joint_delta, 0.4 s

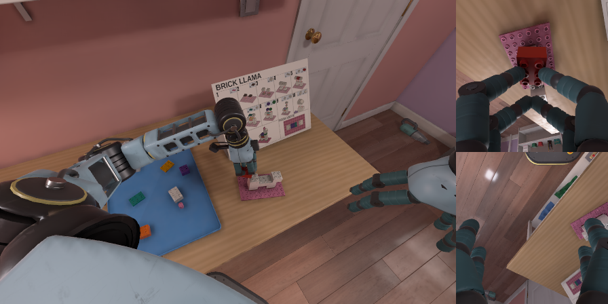R joints 101 53 -81 126 106 -100 -16, 361 -160 320, 0 0 -100, 0 100 0, 112, tips 19 -66 131, 19 66 131, -19 66 131, -19 -66 131. L joints 33 42 -42 113 -121 91 70, 451 142 127, 12 -25 -96, 93 36 3, 13, tips 18 14 130, 19 -15 131, -19 -5 127, -19 5 127. Torso joints 730. Base. Camera 120 36 643, 54 30 -79, 48 -88 0

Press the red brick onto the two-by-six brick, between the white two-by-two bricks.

R500500500501501501501500i500500500m500500500 L521385460421400466650487t500476487i500538475m500527481r500473481 B500500500
